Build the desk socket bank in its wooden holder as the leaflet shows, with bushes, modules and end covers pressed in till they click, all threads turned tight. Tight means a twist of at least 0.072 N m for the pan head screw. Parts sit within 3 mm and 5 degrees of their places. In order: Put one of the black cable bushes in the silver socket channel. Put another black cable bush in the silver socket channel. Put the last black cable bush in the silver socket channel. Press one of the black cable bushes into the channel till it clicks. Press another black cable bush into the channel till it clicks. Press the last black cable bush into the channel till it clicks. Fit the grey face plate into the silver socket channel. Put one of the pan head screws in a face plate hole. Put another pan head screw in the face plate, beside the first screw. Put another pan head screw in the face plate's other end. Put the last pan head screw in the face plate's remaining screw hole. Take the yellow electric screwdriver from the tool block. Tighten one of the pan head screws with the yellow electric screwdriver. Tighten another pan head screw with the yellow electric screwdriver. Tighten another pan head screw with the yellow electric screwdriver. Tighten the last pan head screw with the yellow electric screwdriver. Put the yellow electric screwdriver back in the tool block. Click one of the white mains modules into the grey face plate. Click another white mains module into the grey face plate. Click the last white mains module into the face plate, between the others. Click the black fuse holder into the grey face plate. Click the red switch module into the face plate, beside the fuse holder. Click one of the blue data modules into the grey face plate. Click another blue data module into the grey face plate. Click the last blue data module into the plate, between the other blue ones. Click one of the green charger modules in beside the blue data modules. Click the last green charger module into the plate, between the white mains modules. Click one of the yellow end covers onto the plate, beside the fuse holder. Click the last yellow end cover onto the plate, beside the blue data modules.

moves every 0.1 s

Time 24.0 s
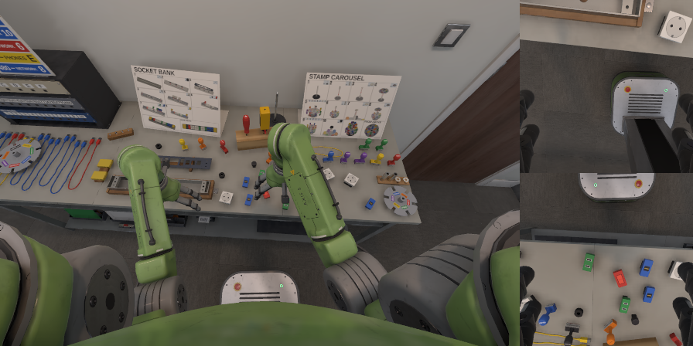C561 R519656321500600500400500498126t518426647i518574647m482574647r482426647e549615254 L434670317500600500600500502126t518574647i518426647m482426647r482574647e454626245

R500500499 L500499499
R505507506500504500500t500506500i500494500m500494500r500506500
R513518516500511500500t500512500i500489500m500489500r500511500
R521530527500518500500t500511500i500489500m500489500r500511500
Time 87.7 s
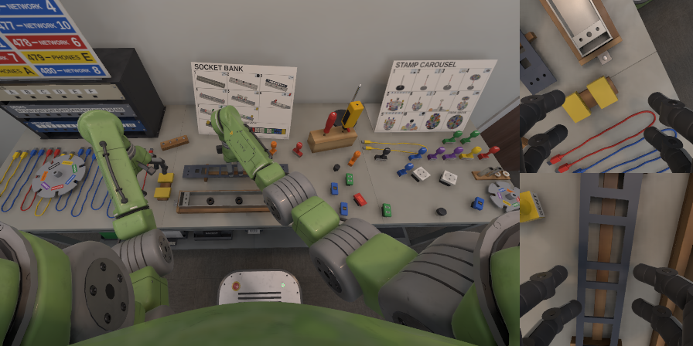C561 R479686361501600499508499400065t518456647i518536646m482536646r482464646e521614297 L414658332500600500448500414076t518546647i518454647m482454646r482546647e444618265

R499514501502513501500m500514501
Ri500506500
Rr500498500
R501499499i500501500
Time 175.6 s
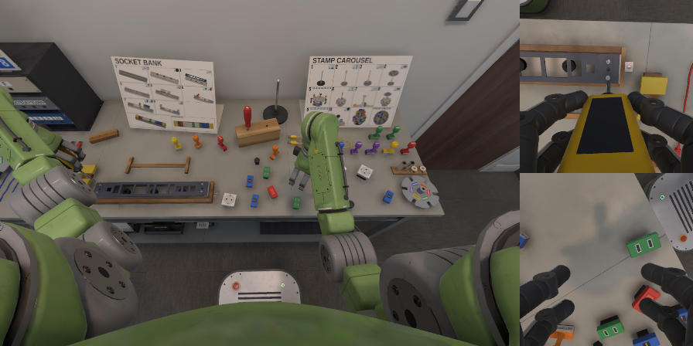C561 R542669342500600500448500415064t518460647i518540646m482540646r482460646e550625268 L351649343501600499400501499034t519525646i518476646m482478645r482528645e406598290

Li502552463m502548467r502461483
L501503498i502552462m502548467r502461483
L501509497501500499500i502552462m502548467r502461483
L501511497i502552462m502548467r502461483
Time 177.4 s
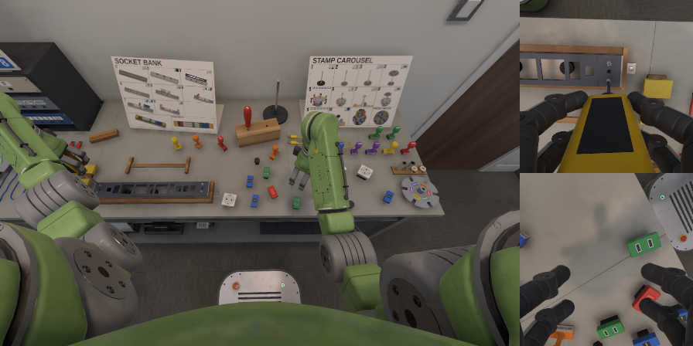C561 R542669342500600500448500415064t518460647i518540646m482540646r482460646e551625268 L351654342502600500400502499034t519525646i518476646m482478645r482528645e406600289

L502501498i502552462m502548467r503461483
L502504498i502552462m502548467r503461483
L501505499500501500500i502552462m502548467r503461483
L501505499i502552462m502548467r503461483
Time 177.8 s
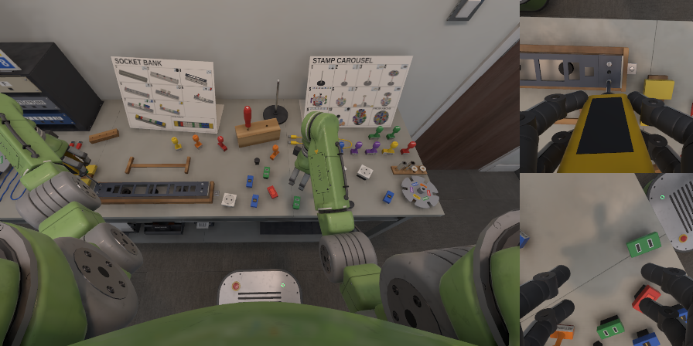C561 R542669342500600500448500415064t518460647i518540646m482540646r482460646e550625268 L351656342501600500400501500034t519525646i518476646m482478645r482528645e406601289

L502506498i502552462m502548467r503461483
Li502552462m502548467r503461483
Li502552462m502548467r503461484
L501506499i502552462m502548467r503461483
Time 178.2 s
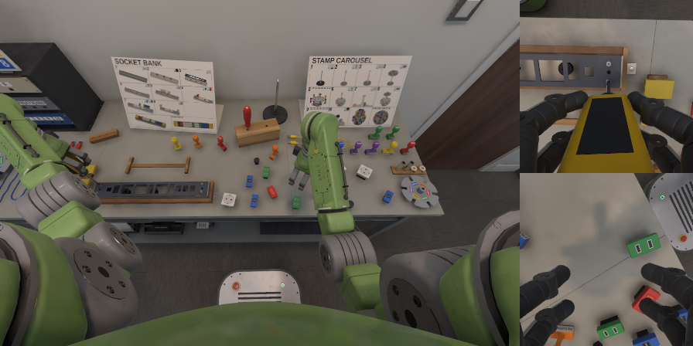C561 R541670343500600500448500415064t518460647i518540646m482540646r482460646e550625268 L350656343501600500400501500034t519525646i518476646m482478645r482528645e405601290

Li502552462m502548467r503461483
Li502552462m502548467r503461484
Li502552462m503548467r503461484
Li502552462m503548467r503461484
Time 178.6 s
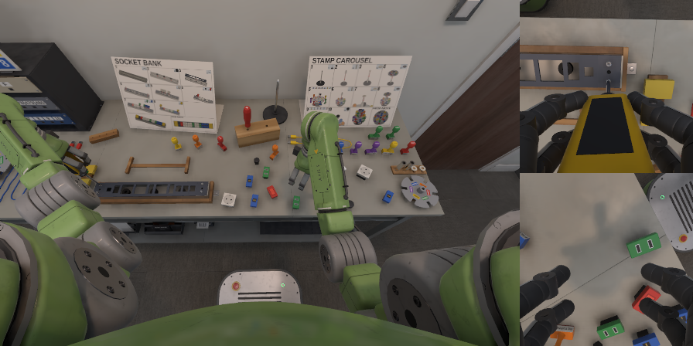C561 R541669343500600500448500415064t518460647i518540646m482540646r482460646e550625268 L350656343501600500400501500034t519525646i518476646m482478645r482528645e405601290

Li502552462m503548467r503461484
Li502552462m503548467r503461484
Li502552462m503548467r503461484
L502504498i502552462m503548467r503461484
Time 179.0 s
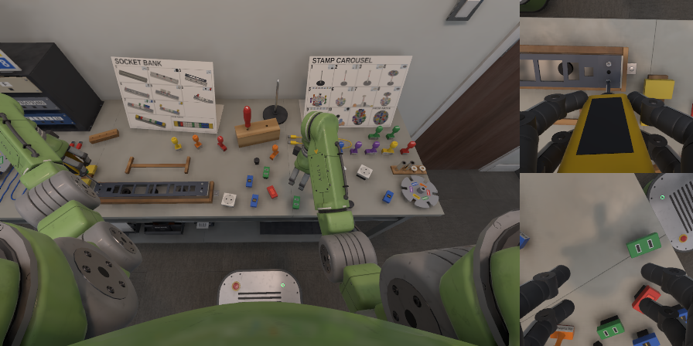C561 R541669343500600500448500415064t518460647i518540646m482540646r482460646e550625268 L350656343501600500400501500034t519525646i518476646m482478645r482528645e405601290

Li502552462m503548467r503461484
L501505498i502552462m503548467r503461484
Li503552462m503548467r503461484
L502505498500501500500t498461479i503552462m503548467r503461484
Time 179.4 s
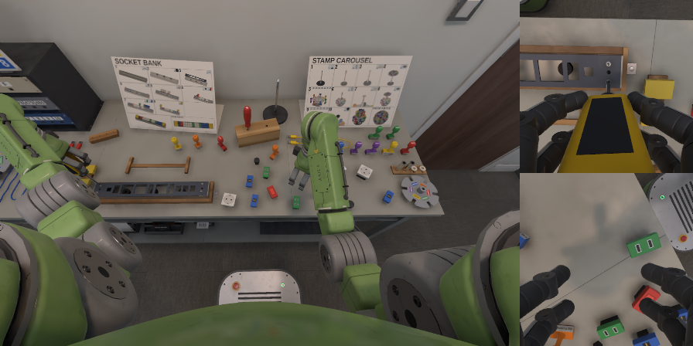C561 R541669343500600500448500415064t518460647i518540646m482540646r482460646e550625268 L350656343502600500400502500034t519525646i518476646m482478645r482528645e405601290

Li503552462m503548467r503461484
Lt499461479i503552462m503548467r504461484
Li503552462m503548467r504461484
Li503552462m503549467r503461484
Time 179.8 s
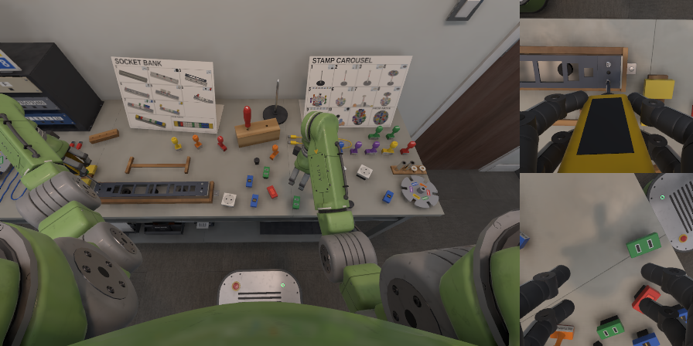C561 R541669343500600500448500415064t518460647i518540646m482540646r482460646e550625268 L350656343501600500400501501034t518525646i518476646m482478645r482528645e405601290

L501506499i503552462m503548467r503461484
Li503552462m503548467r503461484
L502506498i503552462m503548467r503461484
Li503552462m503548467r503461484
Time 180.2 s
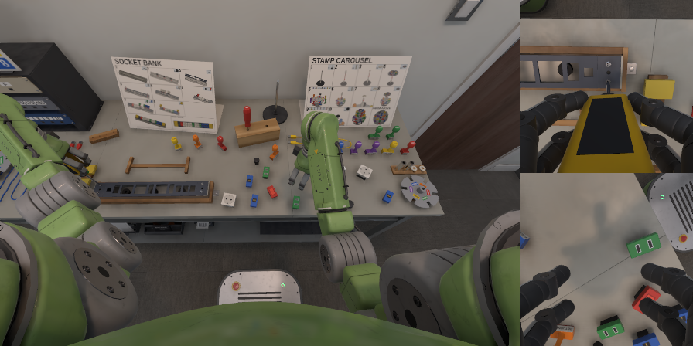C561 R541669343500600500448500415064t518460647i518540646m482540646r482460646e550625268 L350656343501600500400501501034t518525646i518476646m482478645r482528645e405601290

L501507499i503552462m503548467r503461484
Li503552462m503548467r503461484
L502506498i503552462m503549467r504461484
Li503552462m503548467r504461484
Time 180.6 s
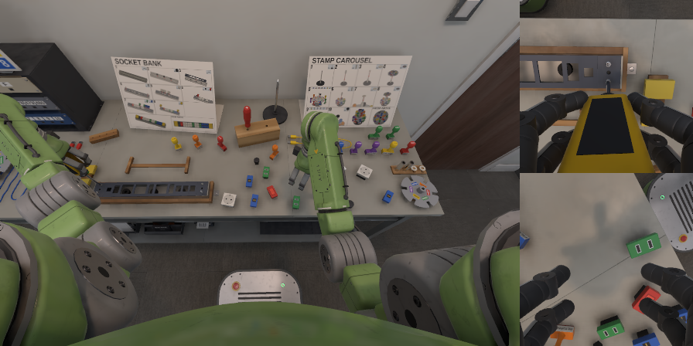C561 R541669343500600500448500415064t518460647i518540646m482540646r482460646e550625268 L350657343501600500400501501034t518525646i518476646m482478645r482528645e405601290

Li503552462m503548467r504461484
Li503552462m503548467r504461484
Li503552462m503548467r504461484
Li503552462m503548467r504461484
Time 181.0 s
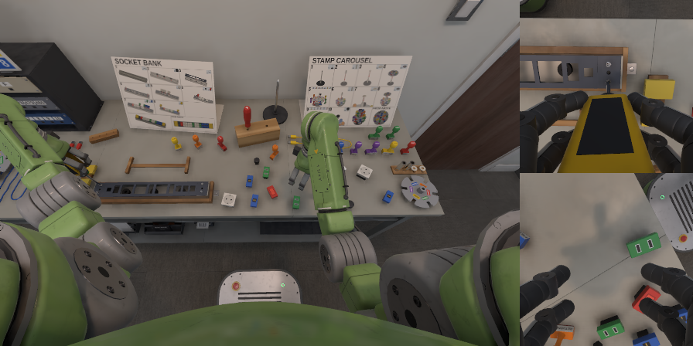C561 R541669343500600500448500415064t518460647i518540646m482540646r482460646e550625268 L350657343501600500400501501034t518525646i518476646m482478645r482528645e405602290

L501505498500501500500i503552462m503548467r504461484
Li503552462m503548467r504461484
Li503552462m503548467r504461484
L501505499i503552461m503548467r504461484
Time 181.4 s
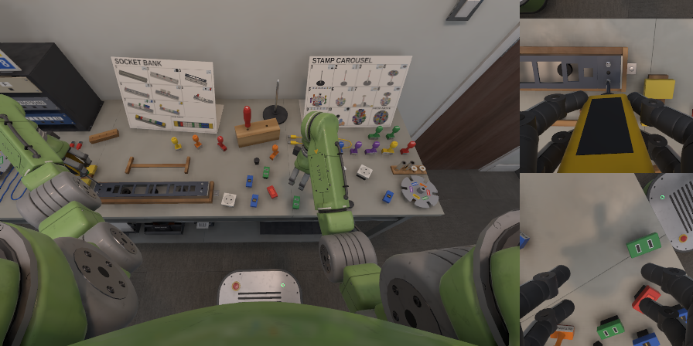C561 R541669343500600500448500415064t518460647i518540646m482540646r482460646e550625268 L350657343501600500400501501034t518525645i518476646m482478645r482528645e405602290

Li503552461m503548467r504461484
L500499499500500500500i503552461m503548467r504461484
Li503552461m503548467r504461484
L500499499i503552461m503548467r504461484
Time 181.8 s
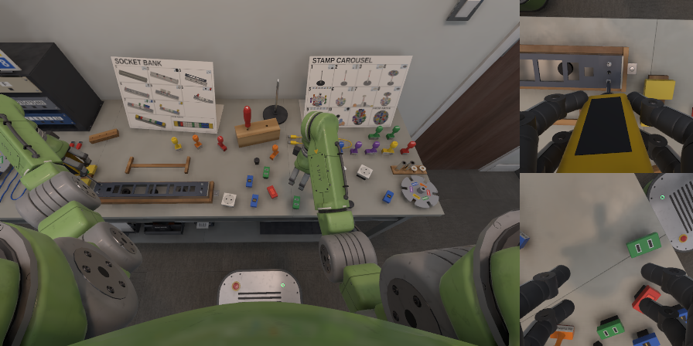C561 R541669342500600500448500415064t518460647i518540646m482540646r482460646e550625268 L350657343501600500400501499033t519525645i518476646m482478645r482528645e406601290

Li503553461m503548467r504461484
Li503553461m503548467r504461484
Li503552462m503548468r504461484
L501499498500495501500i503552462m503547468r504461484
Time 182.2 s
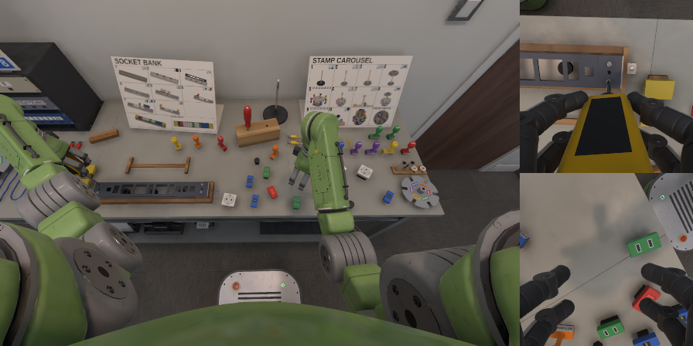C561 R541669342500600500448500415064t518460647i518540646m482540646r482460646e550625268 L350657342502600500400502498033t519525645i518476646m482478645r482528645e406601289

L501499499500487501500i503552461m503548467r504461484
L501498499500488500500i503552461m503548467r504461484
L501496499i503552461m503548467r504461484
L501492499i503552461m503548467r504461484
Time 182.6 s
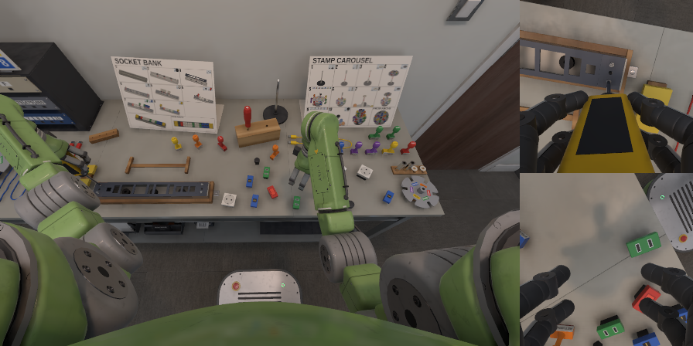C561 R542669342500600500448500415064t518460647i518540646m482540646r482460646e550625268 L351656342502600501401502485034t519525645i518476646m482478645r482528645e406601289

L501488499i503552461m503548467r504461484
L502489499i503552461m503548467r504461484
L502493499i503552461m503548467r504461484
Li503552461m503548467r504461484
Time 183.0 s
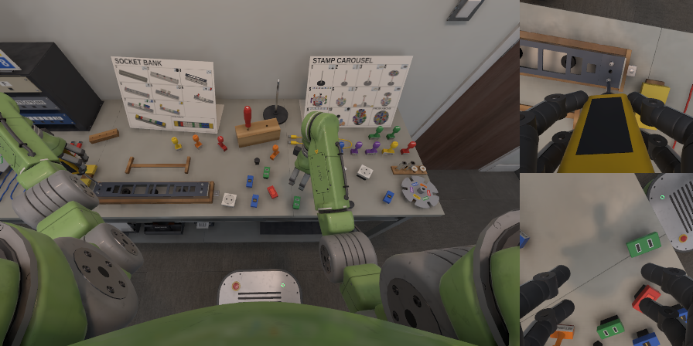C561 R542669342500600500448500415064t518460647i518540646m482540646r482460646e550625268 L351654342501600501401502485034t519525645i518476646m482478645r482529645e406600289

Li503552461m503548467r504461484
Li503552461m503548467r504461484
Li503552461m503548467r504461484
L501496494500503500500i503552461m503548467r504461484
L501494484500508500500i503552461m503548467r504461484
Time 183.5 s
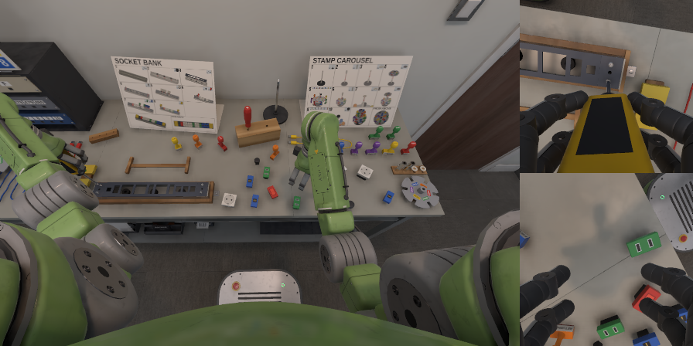C561 R542669342500600500448500415064t518460647i518540646m482540646r482460646e551625267 L351653341502600500401502489034t519525645i518476646m482478645r482529645e406600289

L501495479500510500500i503552461m503548467r504461484
L501501480499508500500i503552461m503548467r504461484
L501504486499506500500i503552461m503548467r504461484
L501502493i503552461m503548467r504461484
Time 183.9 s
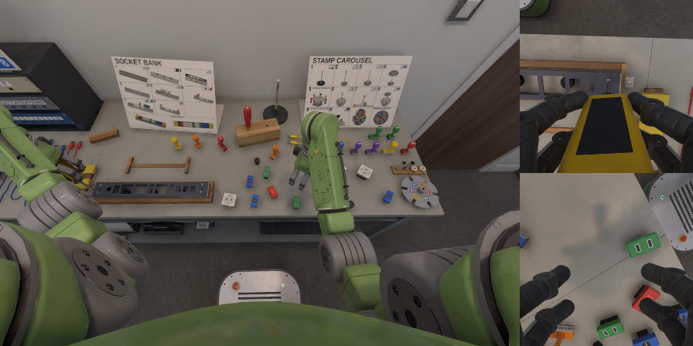C561 R542669342500600500448500415064t518460647i518540646m482540646r482460646e550625268 L350654335501600500400501500034t519525645i518476646m482478645r482529645e407603285

Li503552461m503548467r504461484
Li503552461m503548467r504461484
Li503552461m503548467r504461484
L502499499i503552461m503548467r504461484
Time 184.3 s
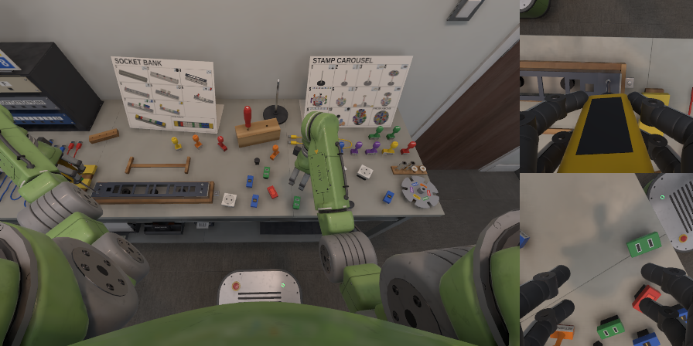C561 R542669342500600500448500415064t518460647i518540646m482540646r482460646e551625267 L351654334502600499400502500034t519525645i518476646m482478645r482529645e407603284

L502501499i503552461m503548467r504461484
L502503499i503552461m503548467r504461484
L501503499i503552461m503548467r504461484
L501505498i503552461m503548467r504461484
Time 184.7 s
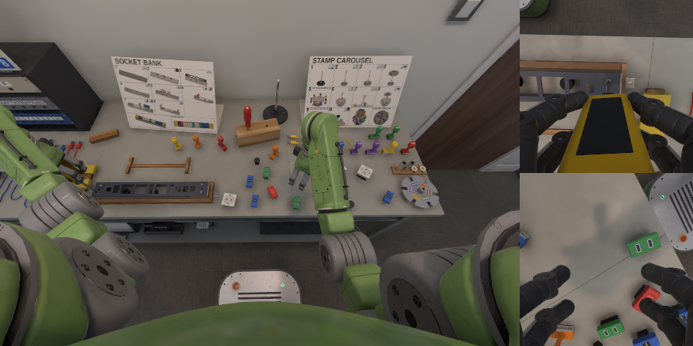C561 R541669342500600500448500415064t518460647i518540646m482540646r482460646e550625268 L350656335501600500400501500034t519525645i518476646m482478645r482528645e407604285

L501506498i503552461m503548468r504461485
Li503552461m503548468r504461485
Li503552461m503548467r504461484
Li503552461m503548467r504461484
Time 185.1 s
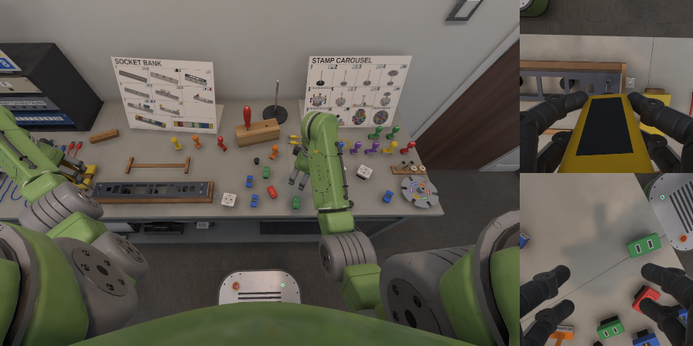C561 R541670343500600500448500415064t518460647i518540646m482540646r482460646e550625268 L350656335501600500400501500034t519525645i518476646m482478645r482528645e407604285

L501506498i503552461m503548467r504461484
Li503552461m503548468r504461485
L501506498i503552461m503548468r504461485
Li503552461m503548468r504461485
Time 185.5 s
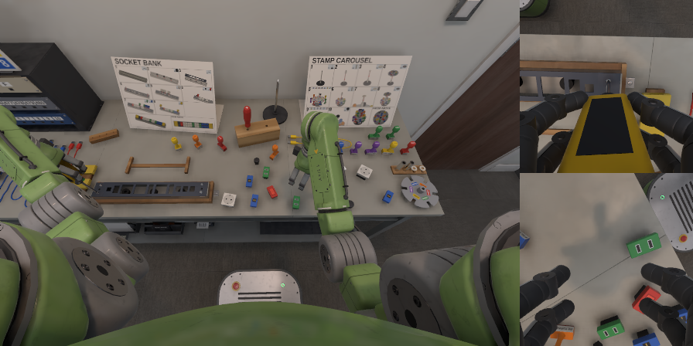C561 R541669343500600500448500415064t518460647i518540646m482540646r482460646e550625268 L350656335501600500400501500034t519525645i518476646m482478645r482528645e407604285

Li503552461m503548467r504461484
Li503552461m503548467r504461484
Li503552461m503548467r504461484
L501506498500501500500i503552461m503548468r504461485
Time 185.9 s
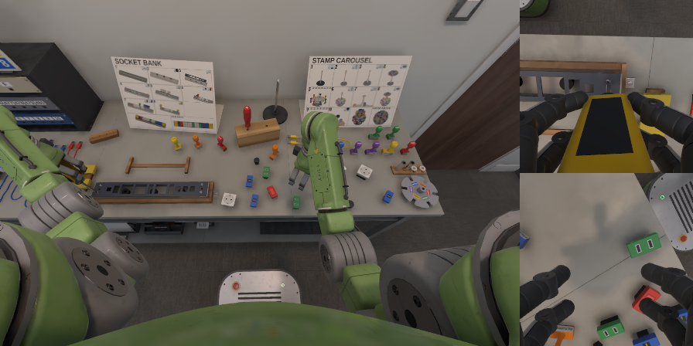C561 R541669343500600500448500415064t518460647i518540646m482540646r482460646e550625268 L350656335501600500400501500034t519525645i518476646m482478645r482528645e407604285

Li503552461m504548468r504461485
Li503552461m504548467r504461484
Li503552461m504548467r504461484
Li503552461m504548468r505461485
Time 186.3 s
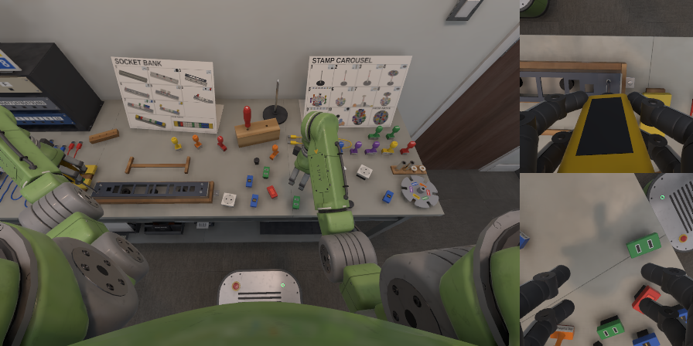C561 R541669343500600500448500415064t518460647i518540646m482540646r482460646e550625268 L350656335501600500400501500034t519525645i518476646m482478645r482528645e407604285

Li503552461m504548468r505461485
L501506498i503552461m504548468r505461485
Li503552461m504548467r505461484
Li503552461m504548467r505461484
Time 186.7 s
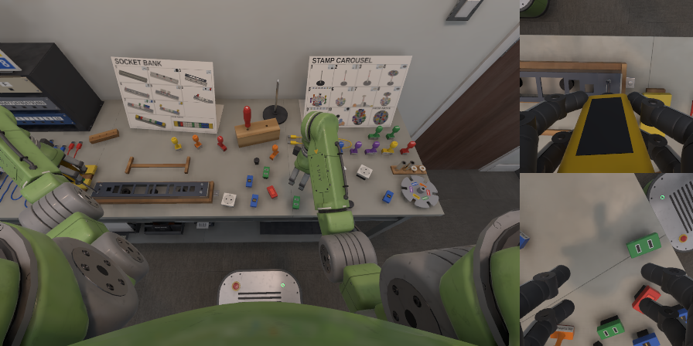C561 R541669343500600500448500415064t518460647i518540646m482540646r482460646e550625268 L350656335501600500400501500034t519525645i518476646m482478645r482528645e407604285

Li503552461m504548468r505461485
Li503552461m504548468r505461485
Li503552461m504548468r505461485
L501506498t499461480i503552461m504548467r505461484
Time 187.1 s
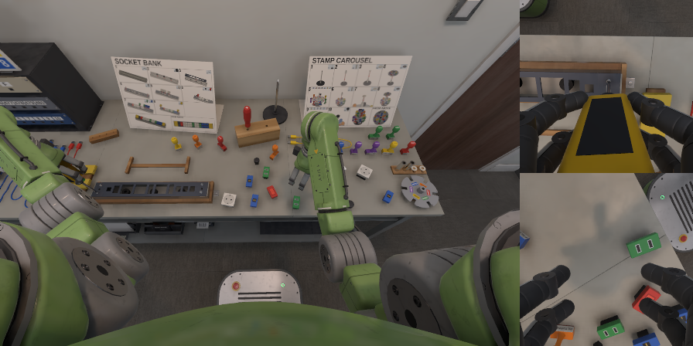C561 R541669343500600500448500415064t518460647i518540646m482540646r482460646e550625268 L350656335501600500400501500034t519525645i518476646m482478645r482528645e407604285

Li503552461m504548467r505461484
L501506498499501500500i503552461m504548468r505461485
Li503552461m504548468r505461485
Li503552461m504548468r505461485
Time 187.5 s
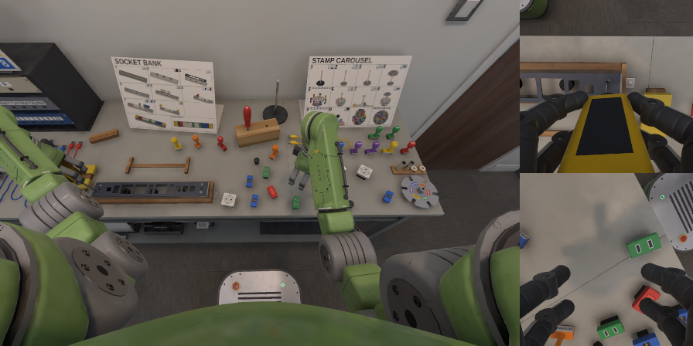C561 R541669343500600500448500415064t518460647i518540646m482540646r482460646e550625268 L350656335501600500400501501034t519525645i518476646m482478645r482528645e407604285

Li503552460m504548467r505461484
L501506498i503552460m504548467r505461484
Li503552461m504548468r505461485
Li503552461m504548468r505461485
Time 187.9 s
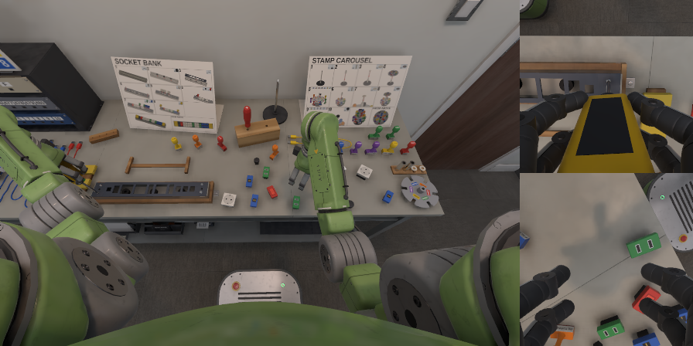C561 R541669343500600500448500415064t518460647i518540646m482540646r482460646e550625268 L350657335501600500400501501033t519525645i518476646m482478645r482528645e407604285

Li503552461m504548468r505461485
Li503552461m504548468r505461485
Li503552461m504548468r505461485
Li503552461m504548468r505461485
